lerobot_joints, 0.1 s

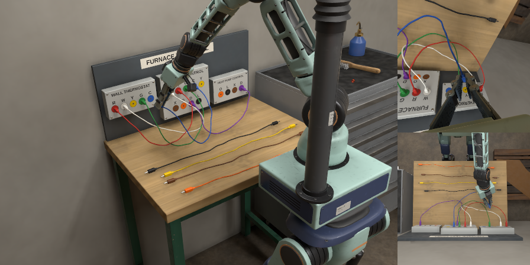R joints -36 24 -20 110 46 17 -47, 599 217 195, 51 25 -82, -44 90 1, 11. Torso joints 407. Base. Camera -622 742 785, 77 -42 -48, -51 -86 -6
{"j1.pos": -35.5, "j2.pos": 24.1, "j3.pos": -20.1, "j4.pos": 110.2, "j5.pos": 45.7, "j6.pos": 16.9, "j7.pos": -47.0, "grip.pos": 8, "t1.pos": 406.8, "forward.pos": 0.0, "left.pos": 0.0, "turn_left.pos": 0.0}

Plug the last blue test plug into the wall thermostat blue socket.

{"j1.pos": -42.3, "j2.pos": 28.3, "j3.pos": -28.6, "j4.pos": 106.9, "j5.pos": 43.1, "j6.pos": 16.6, "j7.pos": -34.5, "grip.pos": 0, "t1.pos": 406.8, "forward.pos": 0.0, "left.pos": 0.0, "turn_left.pos": 0.0}
